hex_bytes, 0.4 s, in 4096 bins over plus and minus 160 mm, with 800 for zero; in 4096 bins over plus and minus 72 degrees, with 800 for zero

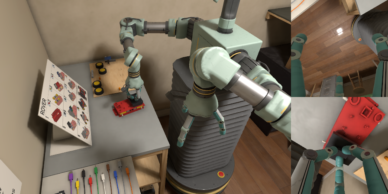R -74 757 843, -1 100 -1, -44 0 90, 13, tips 0 -14 145, 13 8 145, -13 8 145. L 149 512 424, 0 100 0, -29 0 96, 142, tips 0 82 147, 71 -41 147, -71 -41 147. Base. Camera 825, -2 67 74, 100 2 0

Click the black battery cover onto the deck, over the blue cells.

8037FA89F800800800D998008BC77472478170F8CD77C706800800800800800800000800800800800800800800800800800800800
